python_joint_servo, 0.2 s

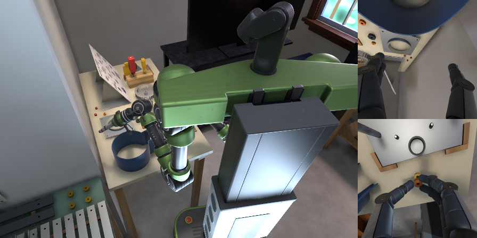R joints -45 13 100 31 -87 134, 395 169 869, 0 0 -100, 11 -99 0, 8, tips 0 -14 145, 12 11 146, -12 11 146. L joints 27 -7 136 -49 -91 -89, 401 500 991, 49 42 -77, -55 83 11, 126, tips 0 75 145, 12 -74 147, -12 -74 147. Torso joints 598. Base. Camera -462 300 1867, 70 -11 -71, -14 -99 1
right.servo_j([-0.778, 0.235, 1.753, 0.533, -1.515, 2.338])
right.gripper.move(0.008)
right.move_thumb(0.000, -0.014, 0.145)
right.move_index(0.012, 0.011, 0.146)
right.move_middle(-0.012, 0.011, 0.146)
left.servo_j([0.465, -0.127, 2.382, -0.857, -1.584, -1.555])
left.gripper.move(0.126)
left.move_thumb(0.000, 0.075, 0.145)
left.move_index(0.012, -0.074, 0.147)
left.move_middle(-0.012, -0.074, 0.147)
torso.move(0.598)
base.move(0.000, 0.000, 0.000)

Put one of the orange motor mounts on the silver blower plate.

right.servo_j([-0.714, 0.406, 1.617, 0.561, -1.576, 2.306])
right.gripper.move(0.000)
right.move_thumb(0.000, -0.010, 0.144)
right.move_index(0.012, 0.007, 0.144)
right.move_middle(-0.012, 0.007, 0.145)
